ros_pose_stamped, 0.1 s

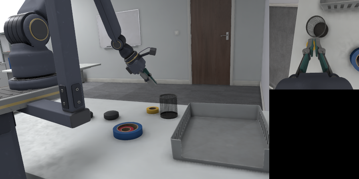R 593 -37 158, 48 -33 -81, -85 -40 -34, 5. Camera -168 -562 349, 75 62 -23, 62 -78 -8
pose: {position: {x: 0.5932, y: -0.0366, z: 0.1578}, orientation: {x: -0.780, y: 0.546, z: -0.307, w: 0.001}}
gripper: {position: 0.0046}

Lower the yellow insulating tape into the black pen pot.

pose: {position: {x: 0.6055, y: -0.0229, z: 0.1408}, orientation: {x: -0.818, y: 0.484, z: -0.310, w: -0.026}}
gripper: {position: 0.0290}
